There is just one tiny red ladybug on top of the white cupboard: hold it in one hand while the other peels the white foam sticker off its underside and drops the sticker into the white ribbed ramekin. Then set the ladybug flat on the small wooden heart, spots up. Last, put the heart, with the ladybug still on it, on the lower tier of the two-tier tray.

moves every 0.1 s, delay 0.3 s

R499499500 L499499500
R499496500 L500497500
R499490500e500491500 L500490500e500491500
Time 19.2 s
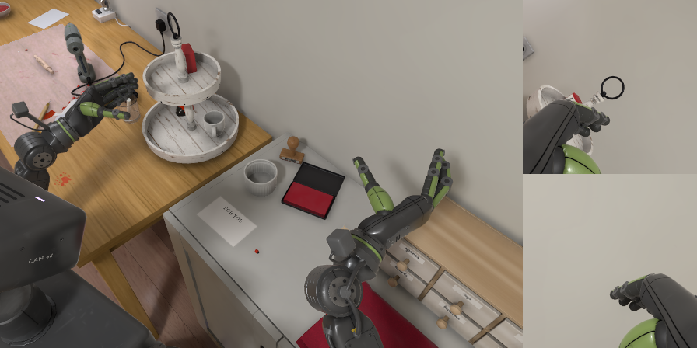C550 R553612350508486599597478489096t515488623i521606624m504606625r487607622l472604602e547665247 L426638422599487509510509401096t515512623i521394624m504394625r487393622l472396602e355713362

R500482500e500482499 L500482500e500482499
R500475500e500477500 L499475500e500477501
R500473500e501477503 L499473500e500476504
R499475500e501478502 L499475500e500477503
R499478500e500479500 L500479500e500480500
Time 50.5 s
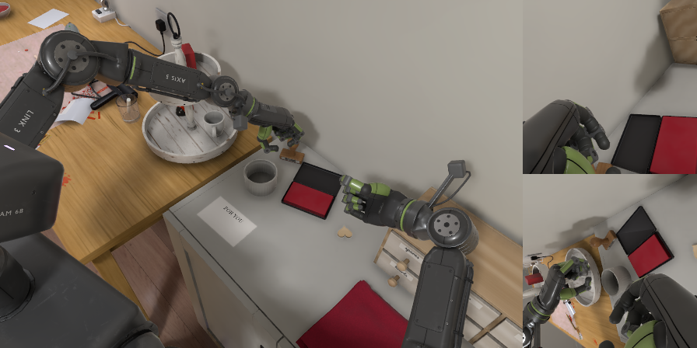C550 R539644369410486541514580559010t518529606i518565608m506543575r490540566l479539559e547658269 L514673418524597492406521474010t517471606i517435607m507457574r490460566l479461560e415600396

R521484486 L503502495517502496500
R520484486 L501502496518501497500
R516487488 L498502496517501498500e512493489
R511491492 L496502497517500500500e506497494
R505495497 L493503498518499502500e506499495
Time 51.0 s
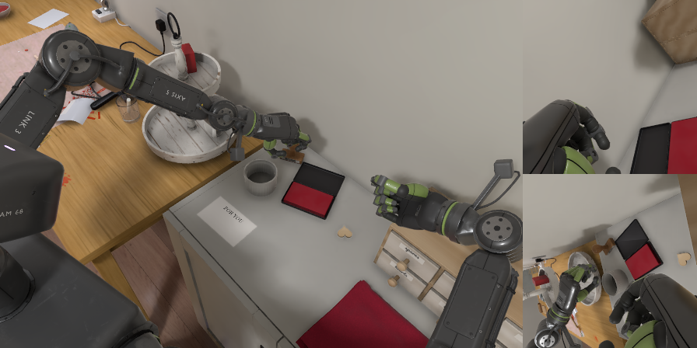C550 R552636361410485541514580559010t518529606i518565608m506543575r490540566l479539559e549652269 L519674416534592519407536491010t517471606i517435607m507457574r490460566l479461560e418597393

L491503498518499503500e508498494
L489504497517499504500e508498494
R498499499 L488504498517498506500e508499494
L486505498516498507500e507499494
L485504497516498508500e508499493
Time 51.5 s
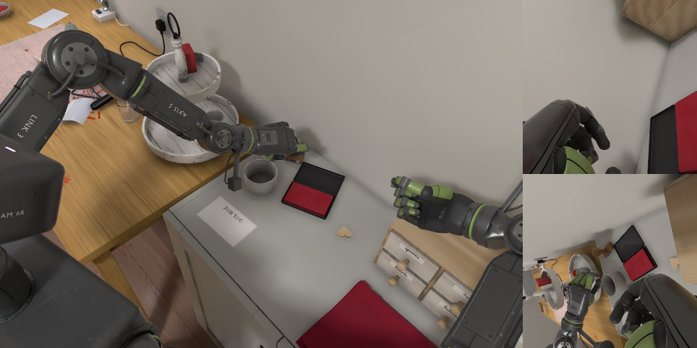C550 R557632358410485541514580559010t518529606i518565608m506543575r490540566l479539559e550649270 L517675416533581549407536503010t517471606i517435607m507457574r490460566l479461560e423594388

L483504497515498509500e508498493
L482504497514498510500e508498493
L480504497514498511500e507498493
L480503497513498512500e507499493
L484502497511499510500e506499494
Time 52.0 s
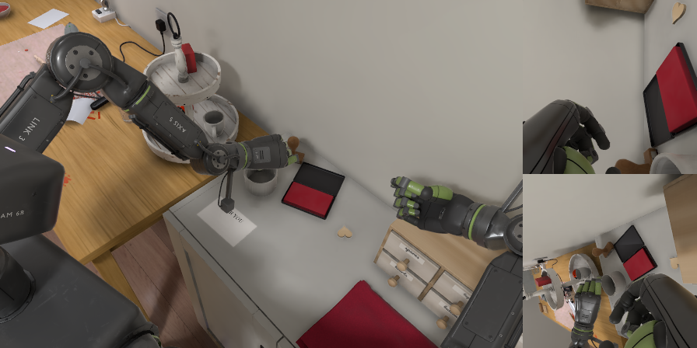C550 R557632357410485541514580559010t518529606i518565608m506543575r490540566l479539559e550649269 L509678416520566572403521507010t517471606i517435607m507457574r490460566l479461560e426592385

L489500497508499507500e505500496
L493500498e503501498
hold
hold
hold
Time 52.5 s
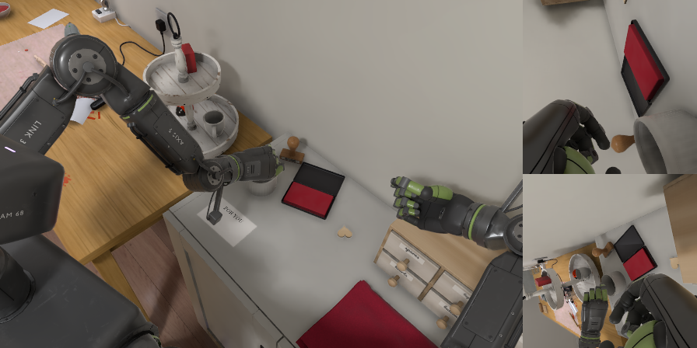C550 R557632357410485541514580559010t518529606i518565608m506543575r490540566l479539559e550649269 L500679415506552585400501507010t517471606i517435607m507457574r490460566l479461560e428592383

hold
hold
R498498500
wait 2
R498499500
hold
Li500500501
Lt500503504i500497505m499500504
Lt501513514i500484515m498495523
Lt501525518i503469517m498472544
Lt501533513i505466511m500448545
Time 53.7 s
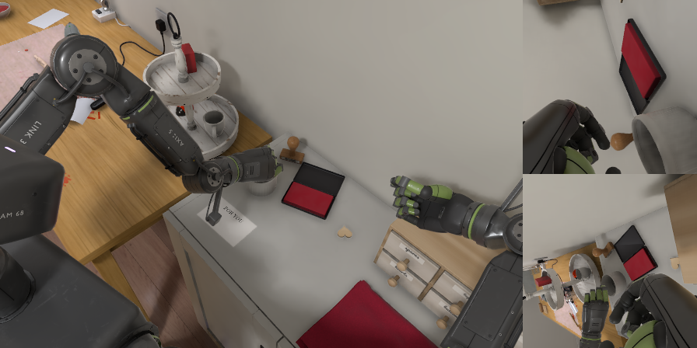C550 R557632358410485541514580559010t518529606i518565608m506543575r490540566l479539559e550649270 L500679414506551586400500506011t517471607i517435608m507457574r490460566l479461560e429592382

Lt498528504i504478502m503447529
Lt497517499i504491499m501463509
Lt497507498i502497499m501481500
hold
hold
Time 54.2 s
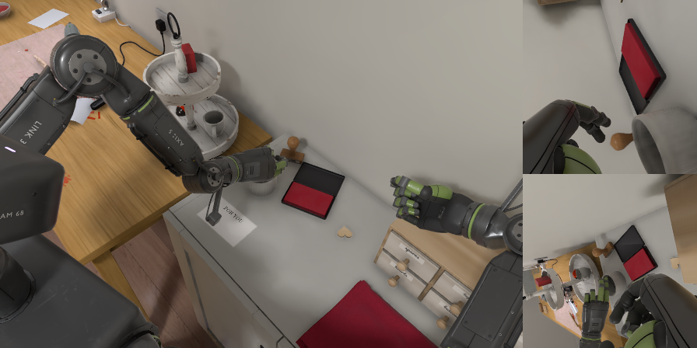C550 R557632358410485541514580559010t518529606i518565608m506543575r490540566l479539559e550649270 L500679414506551586400500506091t517508625i522396625m506406626r490460566l479461560e429592382

hold
hold
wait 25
L499504500
L499511499e501514508
L499518499e500523514
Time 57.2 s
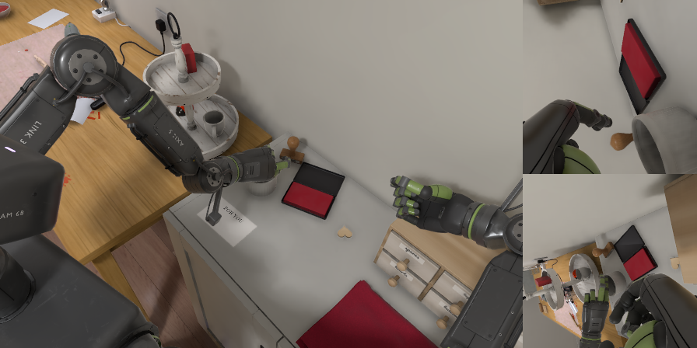C550 R557632358410485541514580559010t518529606i518565608m506543575r490540566l479539559e550649270 L500679414506551586400500506096t515512623i523399626m507394625r490460566l479461560e429592382

L499523499e499528516
L499525498e499533516
L499524499e498532514
L499519499e498525510
L499513499e500520506
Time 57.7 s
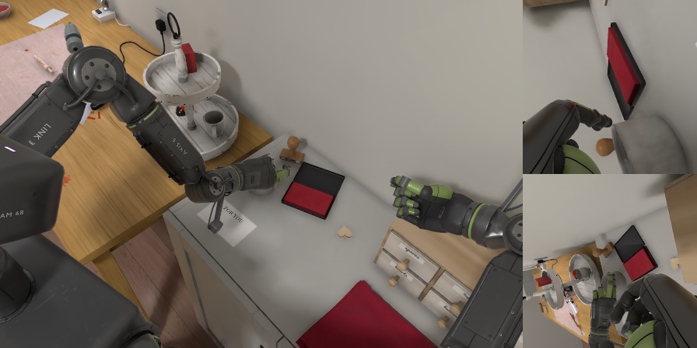C550 R557632358410485541514580559010t518529606i518565608m506543575r490540566l479539559e550649270 L500688414505552586400500506096t515512623i523399626m507394625r490460566l479461560e429600387

L499506499e500510503
Le500503501
hold
hold
hold
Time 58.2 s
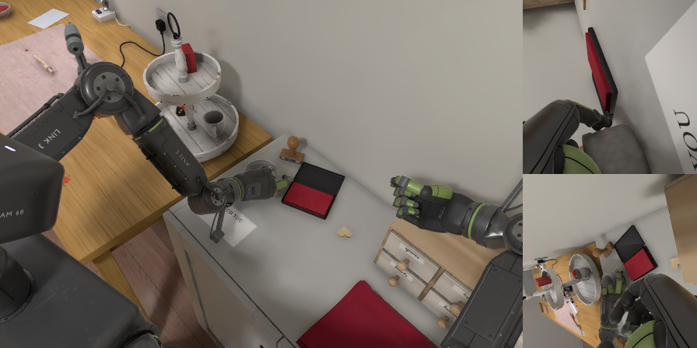C550 R557632358410485541514580559010t518529606i518565608m506543575r490540566l479539559e550649270 L500696414505551586400500506096t515512623i523399626m507394625r490460566l479461560e428612392

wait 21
L498501500e498504502
L498502500t500491501i501502499m500505500e496506504
Le498507503
Lt500492501i500502500m500505500
Lt500494500i500505500m500505500
Lt500494500i500506500m500505500
Li500505500m500505500
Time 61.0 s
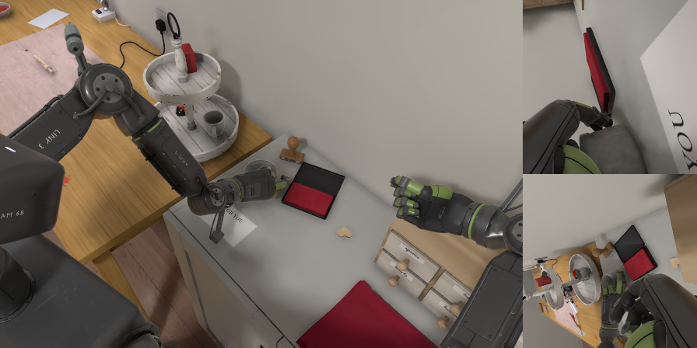C550 R557632358410485541514580559010t518529606i518565608m506543575r490540566l479539559e550649270 L500697414505551586400500506091t515505624i524401626m507397625r490460566l479461560e427614394

Li500499500m500505500
Lt500499500m500505500
Lt500497500i500502500m500501500
Lt500489501i500506501m500504501r500500499l500500499
Lt500480500i499510501m500508500r500500497l501500497
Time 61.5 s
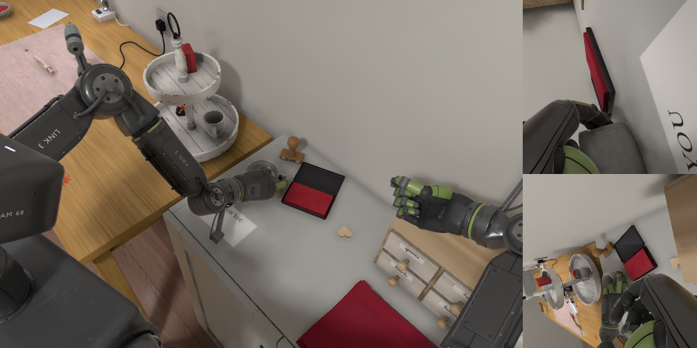C550 R557632358410485541514580559010t518529606i518565608m506543575r490540566l479539559e550649270 L500697414505551586400500506080t515499624i524404625m507404625r490460566l479461560e426614394

Lt501474499i499512501m500512500
Lt501476499r500500497
Li499512501r500500497l501500497
hold
Lr500500497
Lr500500497l500500498
